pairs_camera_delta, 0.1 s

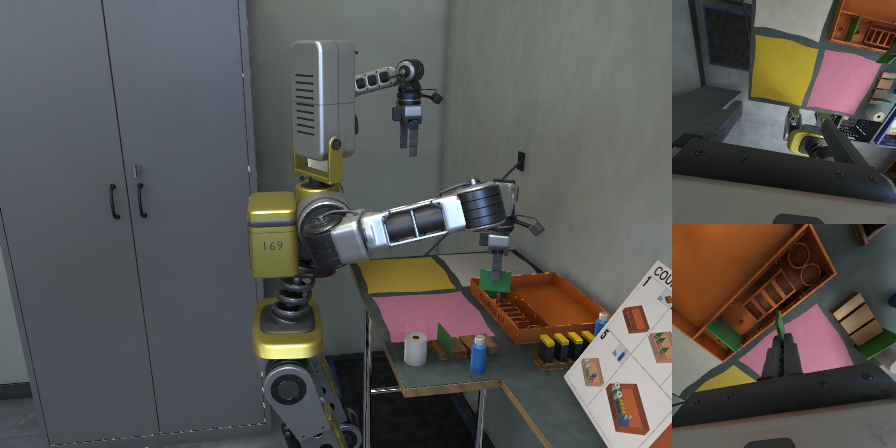R 391 124 1364, 1 95 32, -30 30 -90, 3. L 202 -214 1567, 1 95 31, 9 31 -95, 110. Base. Camera 674, -1 -95 -31

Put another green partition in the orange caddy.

R: position x=+14 y=-6 z=+18 rotation rx=-0.1 ry=-8.1 rz=-2.6 grip=-3 | L: position x=+0 y=+0 z=+0 | base forward=+0 left=+0 turn_left=+0.0
